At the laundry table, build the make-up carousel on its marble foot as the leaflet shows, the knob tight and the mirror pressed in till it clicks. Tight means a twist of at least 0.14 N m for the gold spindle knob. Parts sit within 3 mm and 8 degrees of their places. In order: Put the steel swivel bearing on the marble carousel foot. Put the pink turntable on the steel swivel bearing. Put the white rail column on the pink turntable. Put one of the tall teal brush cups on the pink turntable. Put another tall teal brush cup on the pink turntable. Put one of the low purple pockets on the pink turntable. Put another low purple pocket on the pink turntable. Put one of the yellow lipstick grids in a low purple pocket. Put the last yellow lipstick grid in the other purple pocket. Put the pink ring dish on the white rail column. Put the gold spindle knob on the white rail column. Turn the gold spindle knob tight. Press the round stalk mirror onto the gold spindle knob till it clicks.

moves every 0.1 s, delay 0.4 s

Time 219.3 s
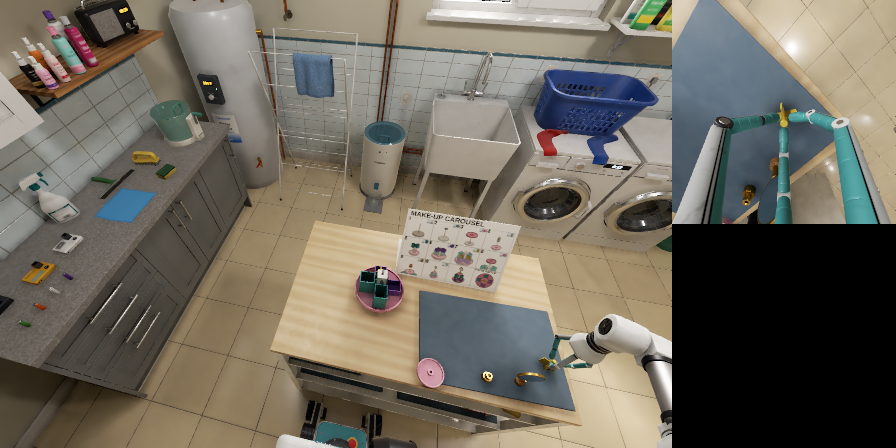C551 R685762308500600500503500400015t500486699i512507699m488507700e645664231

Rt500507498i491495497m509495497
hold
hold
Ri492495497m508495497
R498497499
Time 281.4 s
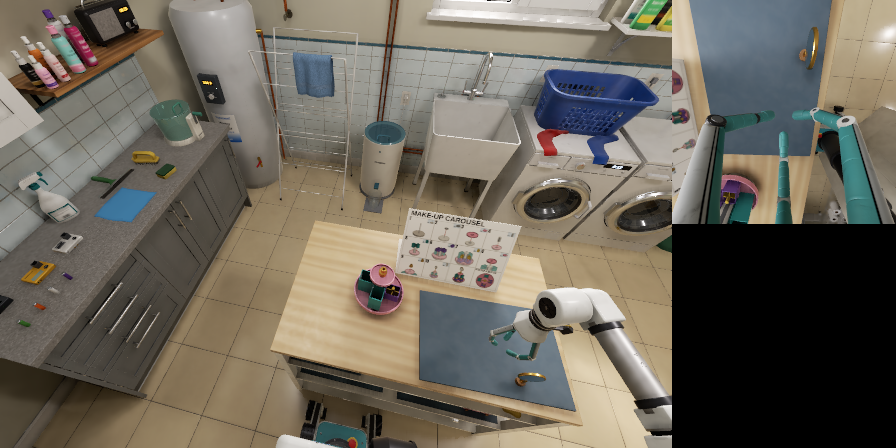C551 R631730312500600500441500419032t500477699i519511699m480511699e645658224

R525512481500486499500
R512508489
hold
hold
hold
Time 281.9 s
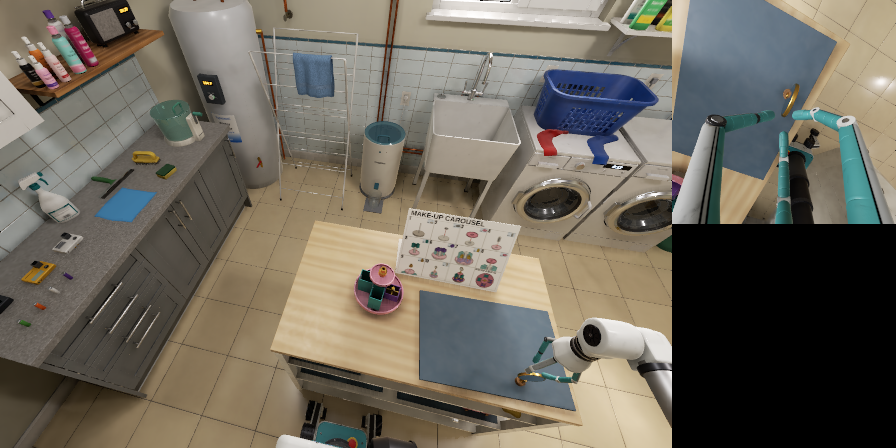C551 R652736297500600500475499403032t500477699i519511699m480511699e642654209

hold
hold
R499498500
hold
R498498501
R498498500
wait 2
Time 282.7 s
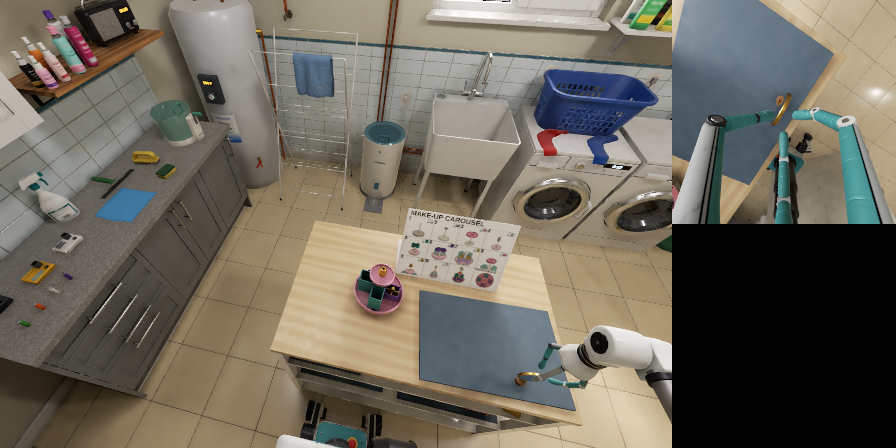C551 R656738294500600499481500402032t500477699i519511699m480511699e642654207

R499509500
R499520501501500501500
R499530501
R499533500
R499530499
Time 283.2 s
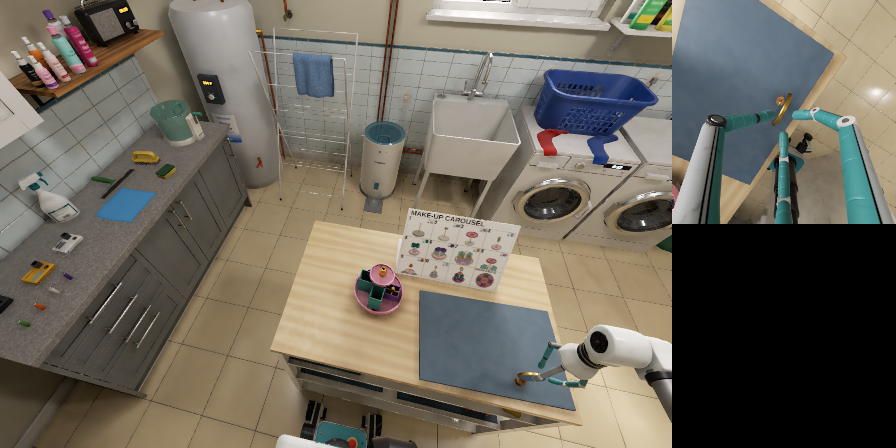C551 R656738294500600499481500402032t500477699i519511699m480511699e642654207

R499524499
R498516499
R498508499
hold
hold
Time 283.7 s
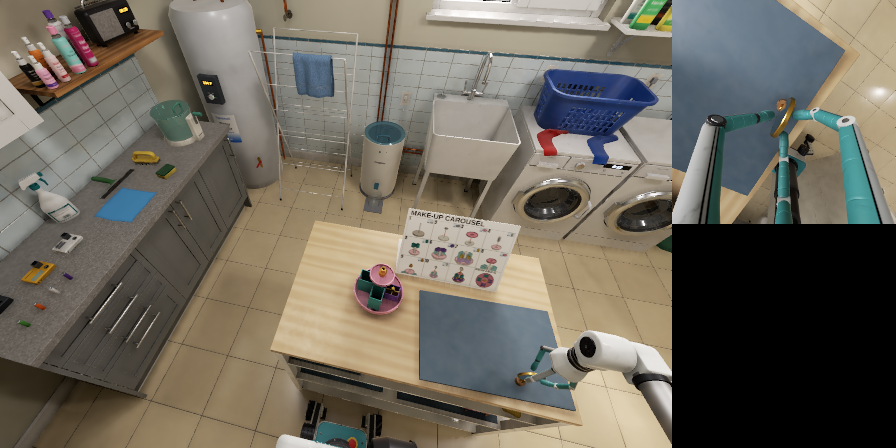C551 R656750295499600500481500402032t500477699i519511699m480511699e642655209

hold
Rt500504500i496498500m504498500
hold
Rt500504500i496498500m504498500
Rt500504500i496498500m504498500
Rt500504500i496498500m504498500
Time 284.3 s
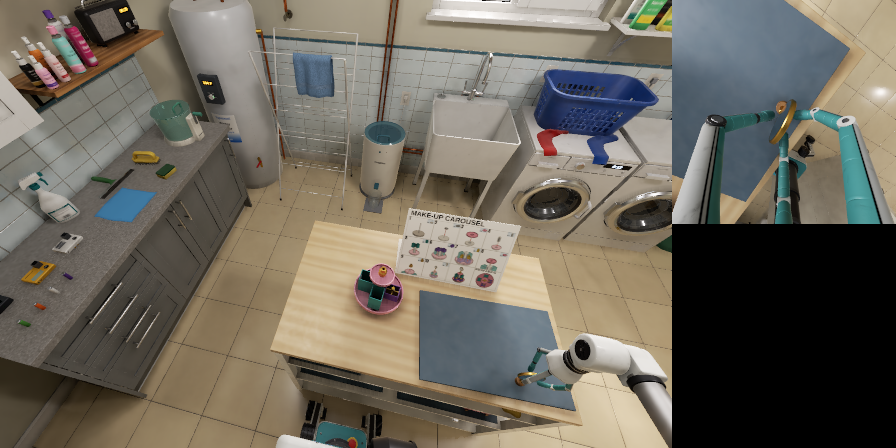C551 R656753295499600500481500402032t500477699i519511699m480511699e643655210

Rt500504500i496498500m504498500
Rt500504500i496498500m504498500
Rt500504500i496498500m504498500
Rt500504500i496497500m504498500
Rt500499500i500499500m504497500
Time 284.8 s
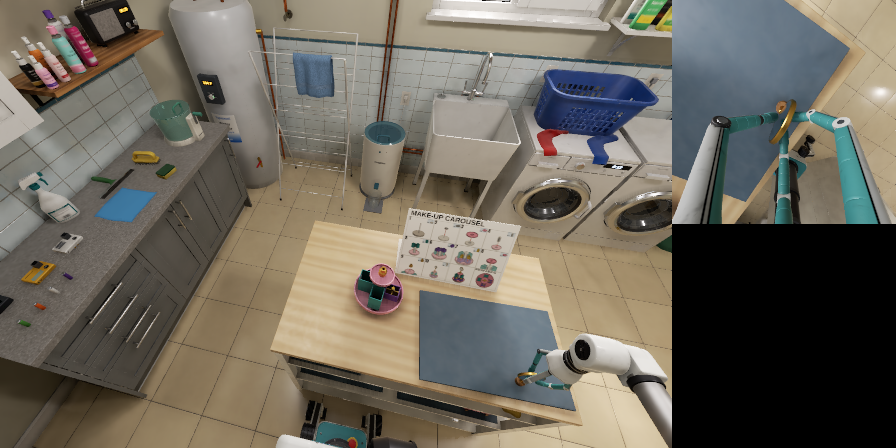C551 R656753295499600500481500402017t500485699i512507699m487508699e643655210

Rt500499500m504497500
Rm504497500
Rm505497500
Rt500502499i499499499m502498499
Rt500517494i480488491m520488490
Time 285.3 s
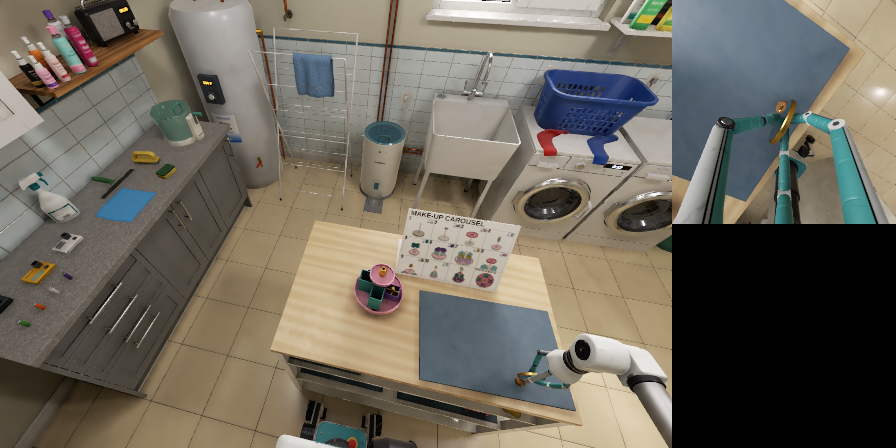C551 R656753295499600500481500402010t500487700i509506700m491506700e643655210

Rt500532485i462478478m537478476
Rt500542478i453473467m547471464
Rm546470465
Rt500539480m545470465
hold
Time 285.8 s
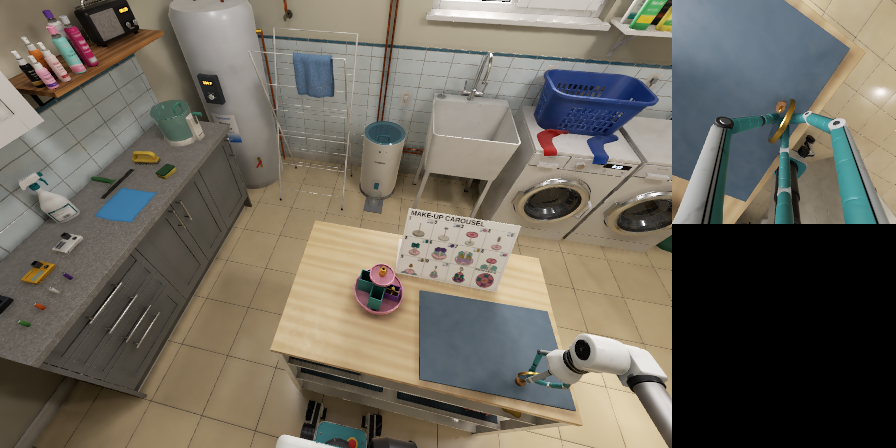C551 R656753295499600500481500402003t500488699i506503698m497504699e643655210

hold
R499493500
R499488499
R499483499
R498481499
R498476500
R498473499e499501495
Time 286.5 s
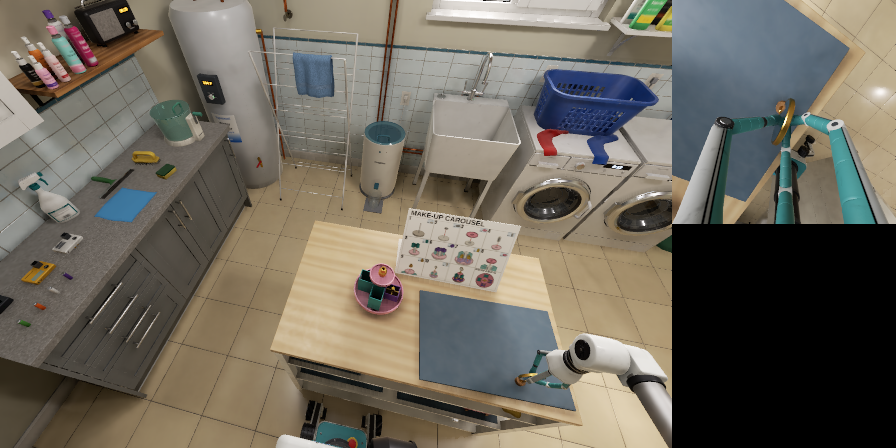C551 R656753295499600500481500402001t500490697i505504698m498505698e643655210

R499472500e500503495
R499475499e499502496
R499482499
hold
hold
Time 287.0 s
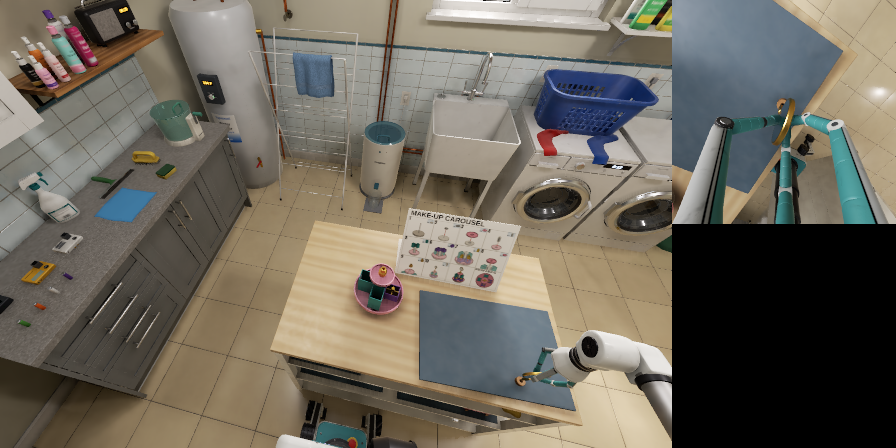C551 R656746295500600500481500402001t500490697i505504698m498505698e642654208

hold
hold
R491489505500497499500
R483480511500495499500
R469471521500490499500
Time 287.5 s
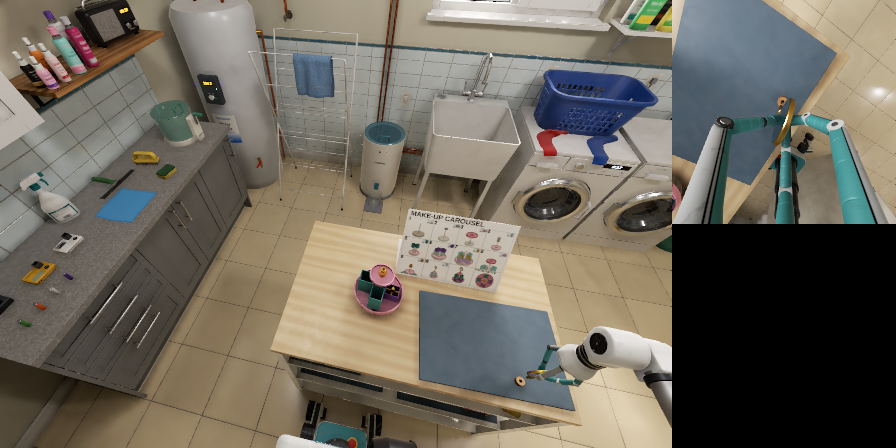C551 R656740295499600500481500402001t500490697i505504698m498505698e642655207

R458468529500487499500
R449469534500484499500
R445472537500482500500
R443474539499482500500
R442476539499482500500
R442477540499482499500
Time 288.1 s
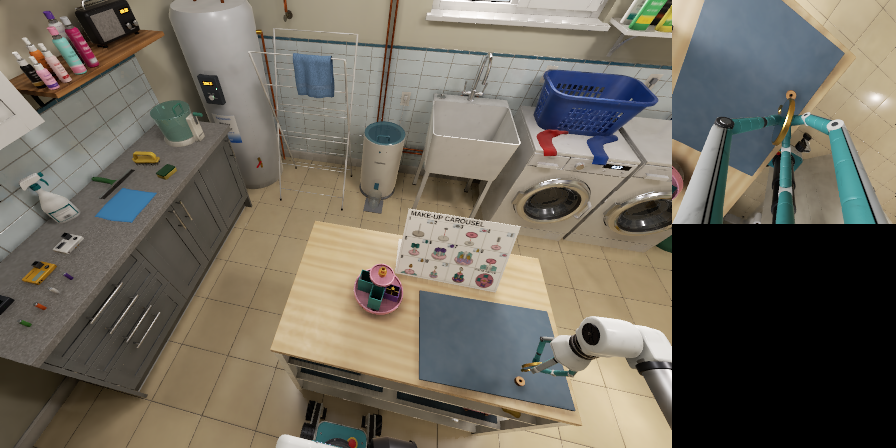C551 R649733300500600500489500401001t500490697i505504698m498505698e643656211

R442477540500481499500
R442478539500481499500e497504558
R442478539500481500500e494501558
R442478539500482500500e490497561
R442477539500482500500
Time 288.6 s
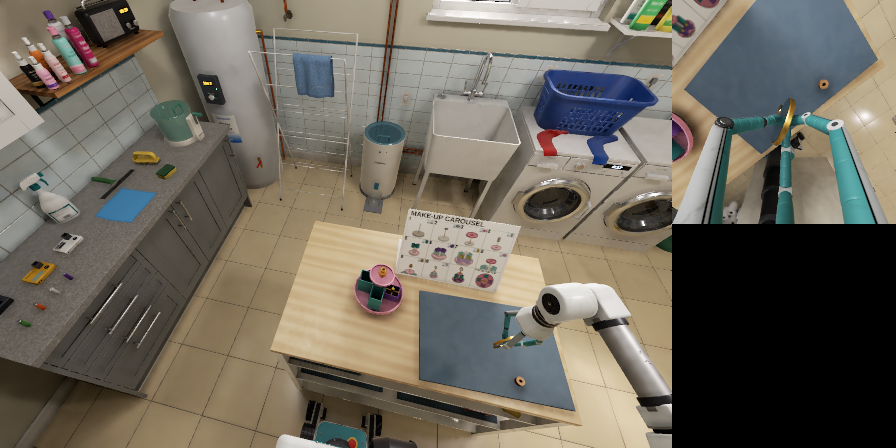C551 R627723315501600500514499401001t500490697i505504698m498505698e645658230

R442477539500481499500
R442478539500481499500
R442478539500481499500
R441478539500482499500e472488560
R441478539500482499500e468481556
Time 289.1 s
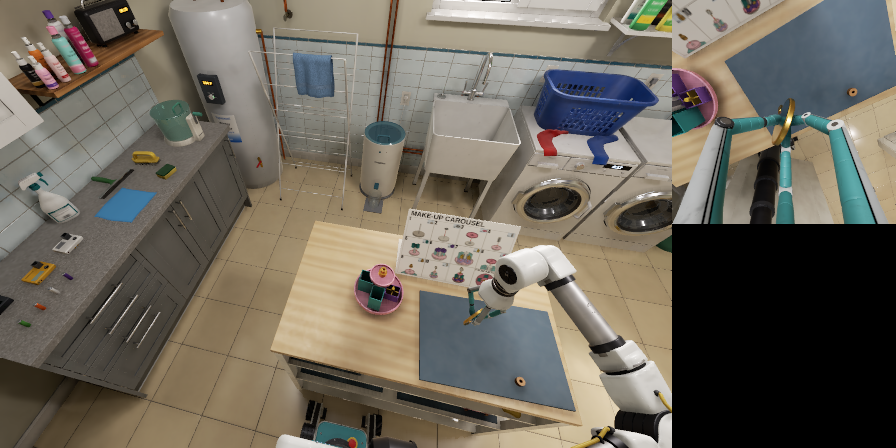C551 R602714333502600500542499409001t500490697i505504698m498505698e641658260

R441478538499482499500e465472553
R442478539499481500500e462471550
R442479539500481500500e459476548
R442480539500481500500e456476545
R442483539500481499500e453475542
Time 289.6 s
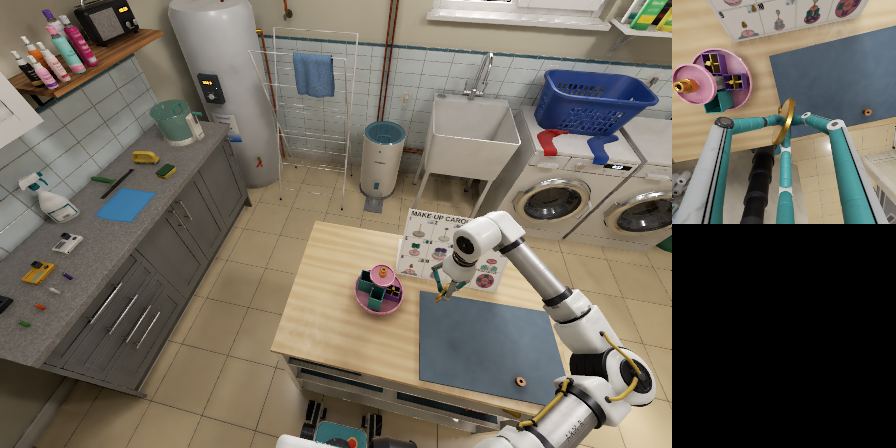C551 R582707347504600500562498421001t500490697i505504698m498505698e632655280

R442488538500482499500e450478540
R445494537500483499500
R456503529500486500500
R470510520500490500500
R485510509
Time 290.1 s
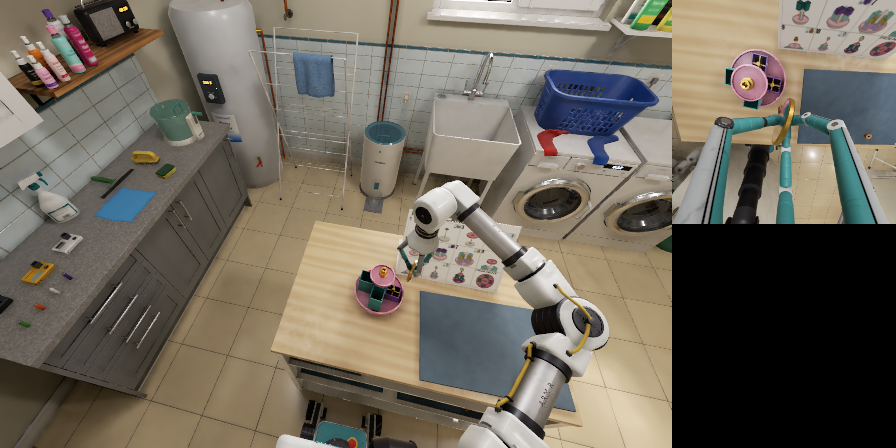C551 R557698365504600499582496442001t500490697i505504698m498505698e611642304

R494506503
hold
hold
R498499499501500500500
hold
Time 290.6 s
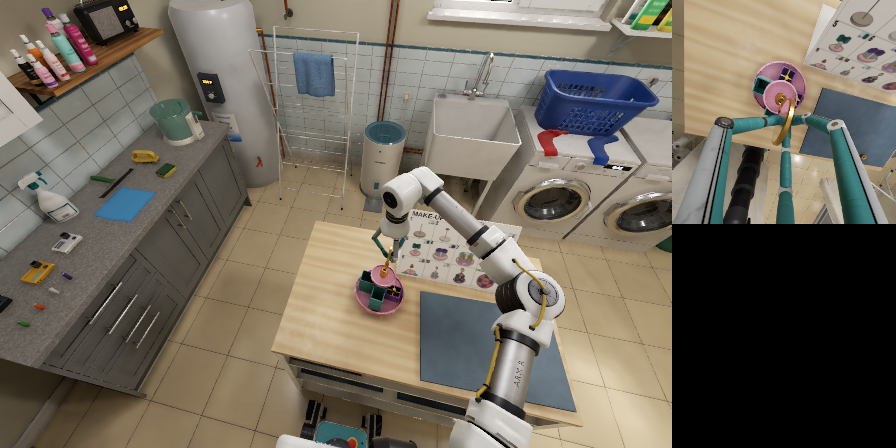C551 R545700374505600498589495456001t500490697i505504698m498505698e601641311

hold
hold
hold
hold
R499499498
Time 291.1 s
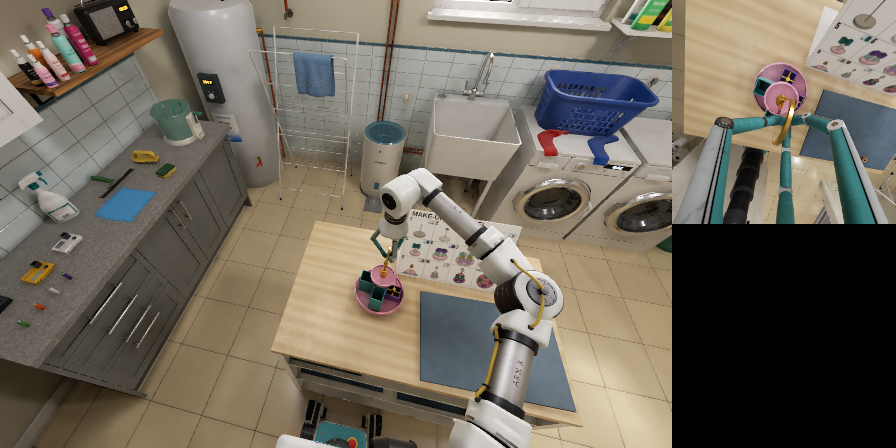C551 R544701375505600499590495456001t500490697i505504698m498505698e601642311

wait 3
R499502501499500500500
R500506503
R500508503
R500508502
R499507500500500499500
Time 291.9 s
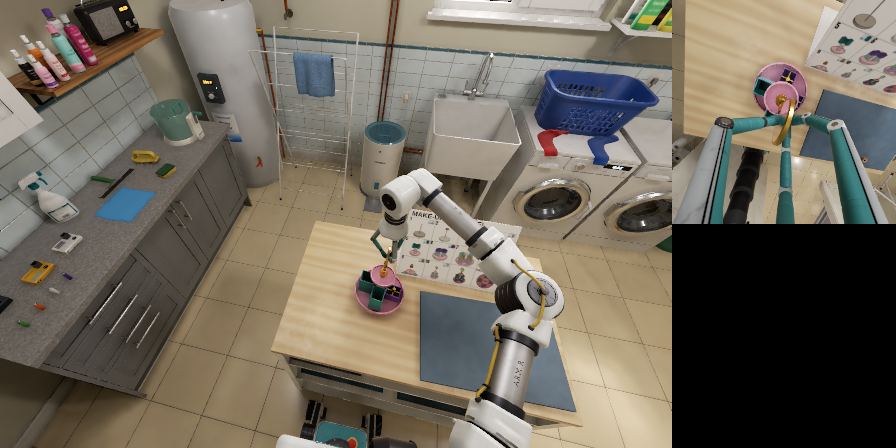C551 R544701375505600500590495456001t500490697i505504698m498505698e601642311

R499506499
hold
hold
hold
hold
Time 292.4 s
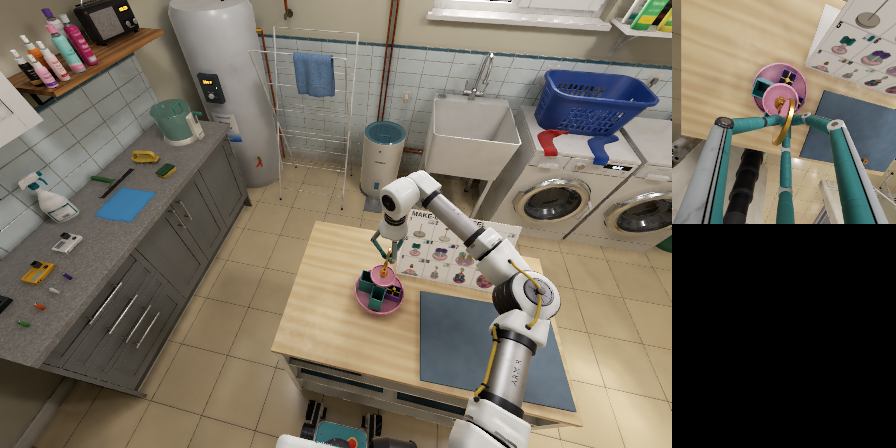C551 R544704376505600499590495456001t500491697i505504698m498505698e600643312

R498502498
R498505498
R499507498
R499507499
R499506499
R498506499
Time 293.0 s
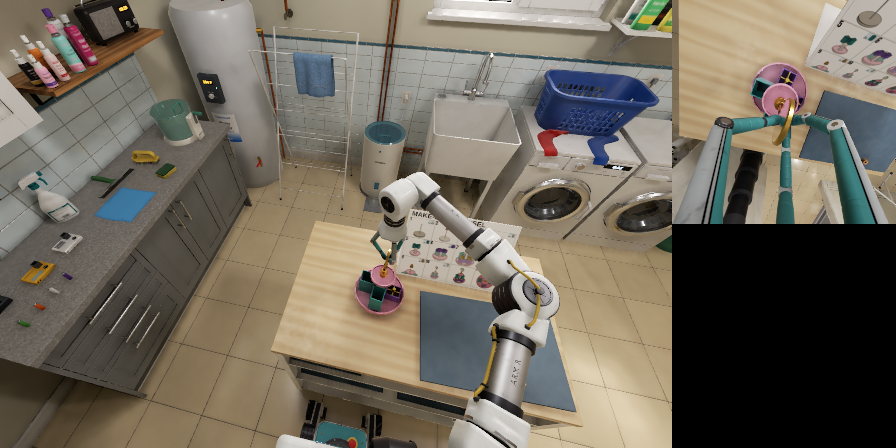C551 R544705376506600499590494456001t500491697i505504698m498505698e600644312

R499508499
R499510499
R499512499t500537481
R499514499499500500500
hold
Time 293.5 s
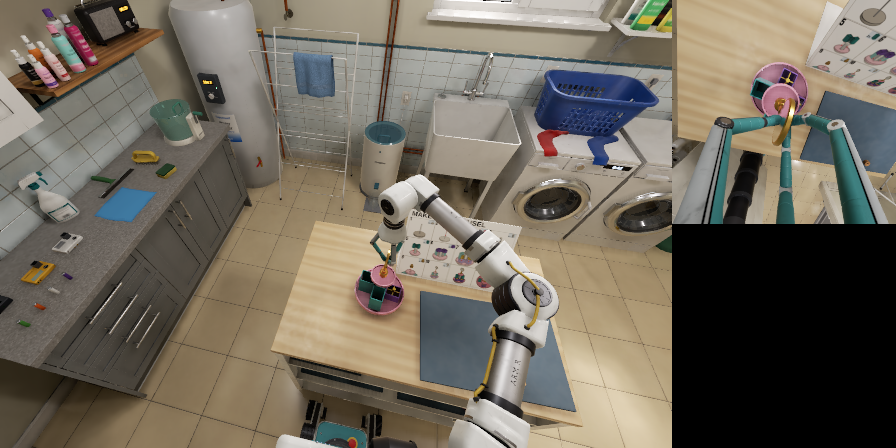C551 R544707376505600499590495456001t500491697i505504698m499505698e601645312

Rt500537481
hold
hold
R500508499
R500503499
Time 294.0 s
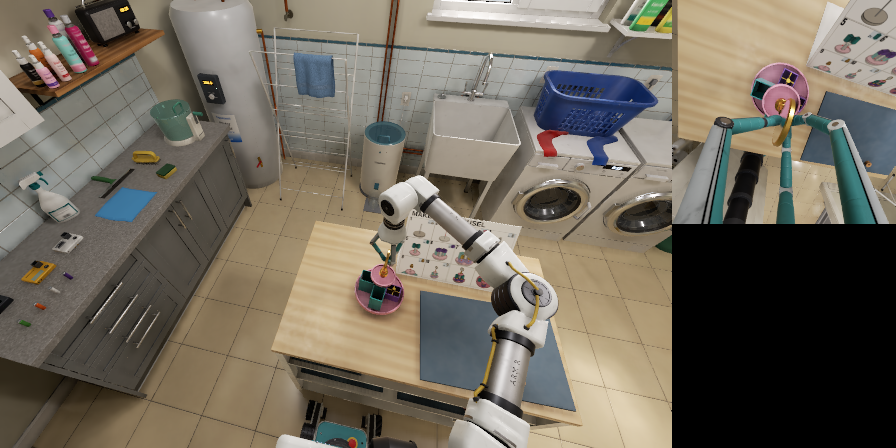C551 R544708377505600499590495456001t500491696i505505697m499506698e601646313

R499500499
R499498499
R499497498
R499496498i454472468
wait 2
Rt500529487i464478478m535476477
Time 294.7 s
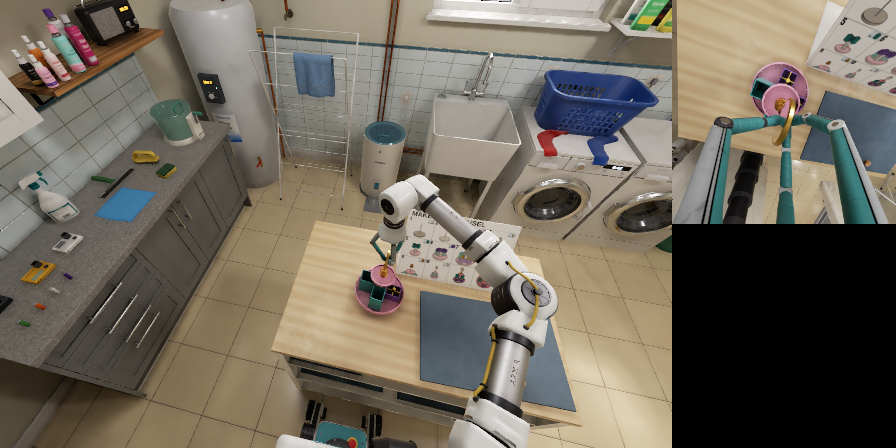C551 R544708376505600498590495456001t500491696i505504697m499505698e601645313

R499498499t500510496i487492494m513491494
Rt500499500i500500501m499500500
R498499499t500499500i501501500m499501500
Rt500499500i501501500m499501500
Rt500499499i502501499m499500499
Rt500495500i506503500m494502500
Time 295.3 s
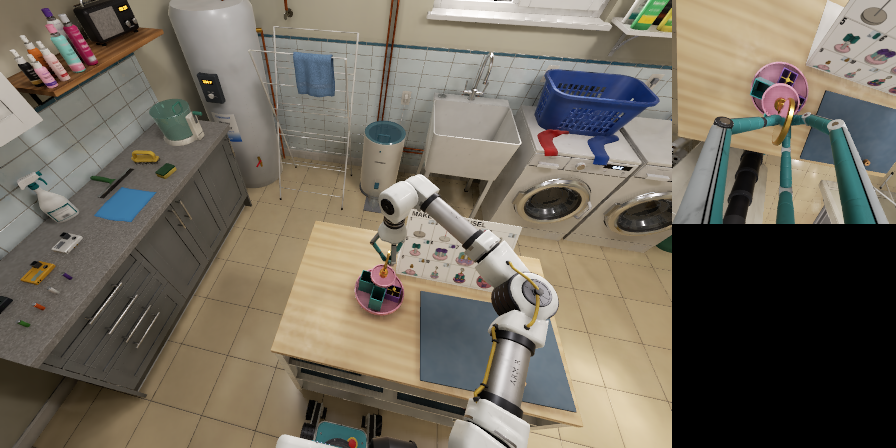C551 R544707376505600498590494456002t500490697i505504698m498505698e601645312

Rt500490501i509504500m486505500
R499494499t500491502i508504501m483505501
R499484499t500495502i505502501m490502501
R499472499t500500501i503501501m497500500
R498464498t500502501m501499500
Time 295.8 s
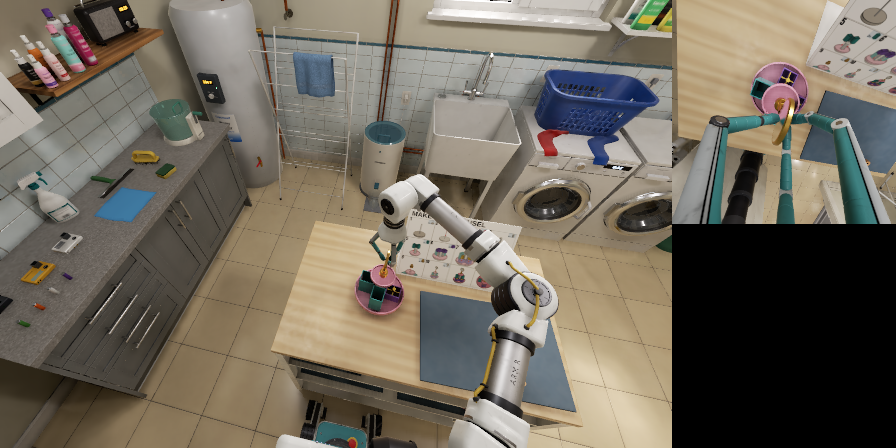C551 R544707376505600498590494456013t500484697i511507698m493508699e600645312

R500460496
R504458492e502474493
R514462483t500494500i505503500m495503500e514473484
R526472469t500488500i510506500m490506500e530479474
R537484456t500484500i514508500m486508500e544489464
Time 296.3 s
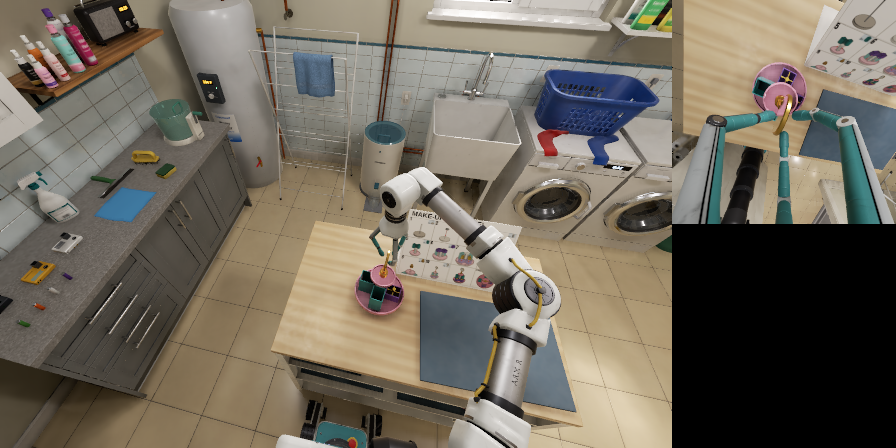C551 R544699376505600498590495456030t500479699i518511699m481511699e600642312

R545493448t500486500i513507500m487507500e551493456
R547497446e552494450
R546498446
R541499451m499501500
R533499460
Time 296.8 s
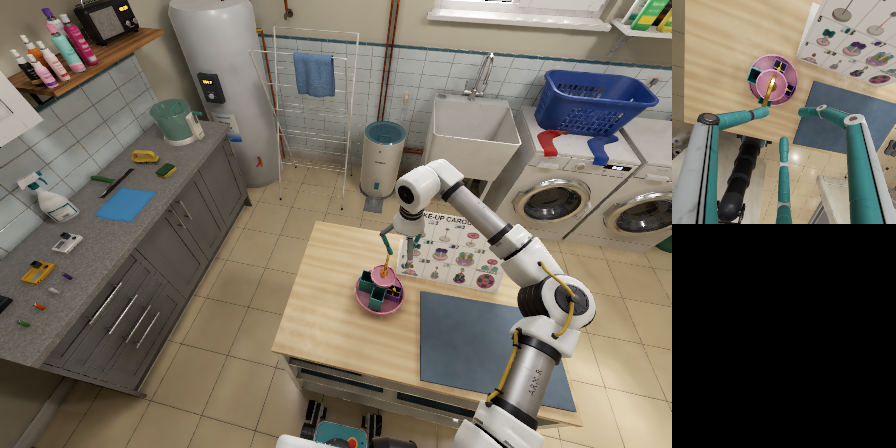C551 R553688366505600499590495456057t500465700i530517699m470518699e607633305

R522499472
R511499484
hold
hold
hold
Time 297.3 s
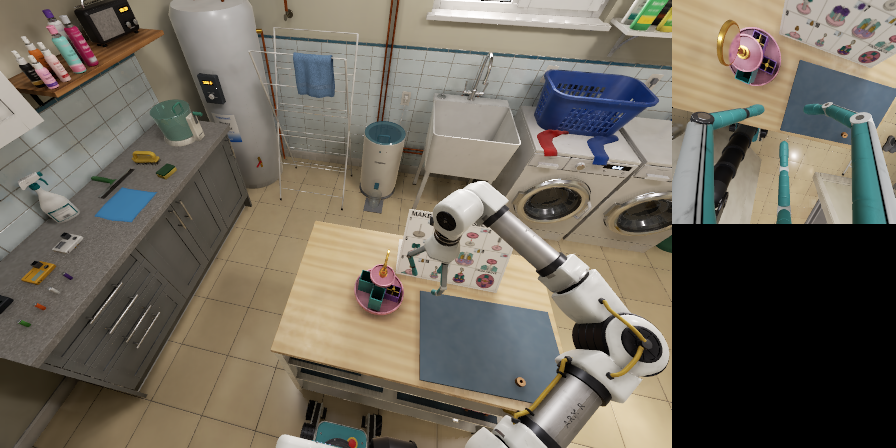C551 R571688346505600499590495456069t500459700i535520699m464521699e626633284

hold
hold
hold
hold
hold
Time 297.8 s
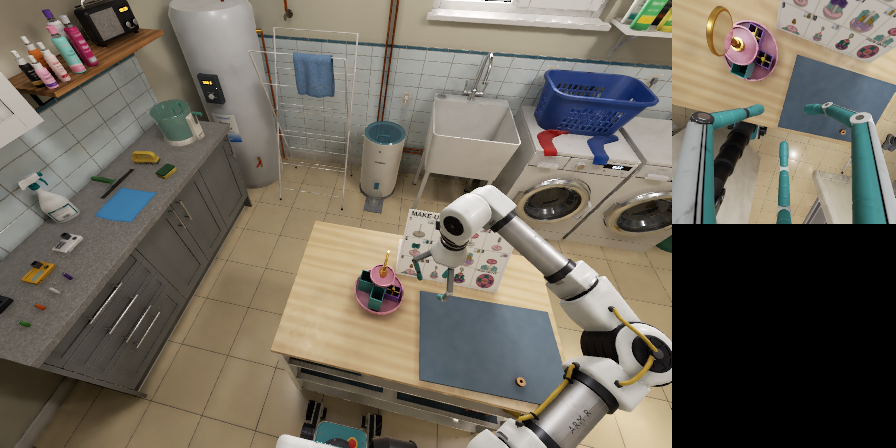C551 R572688345505600498590495456069t500459700i535520699m464521699e627633283

hold
hold
hold
hold
hold
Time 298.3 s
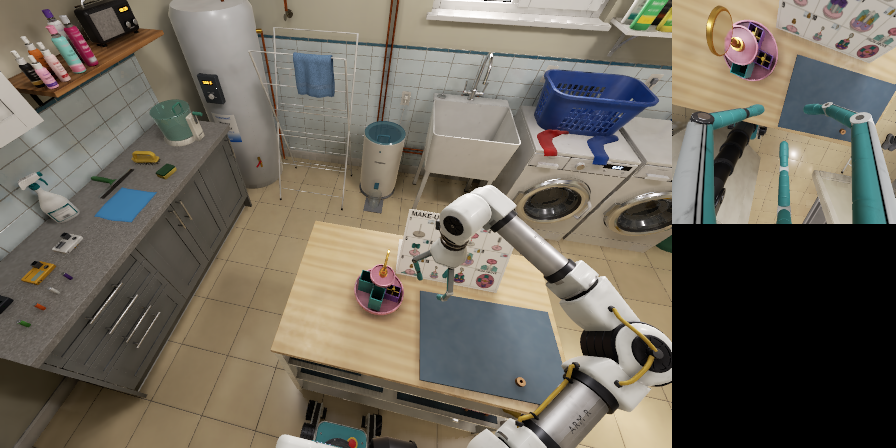C551 R572688344505600498590494456069t500459700i535520699m464521699e627633283

done
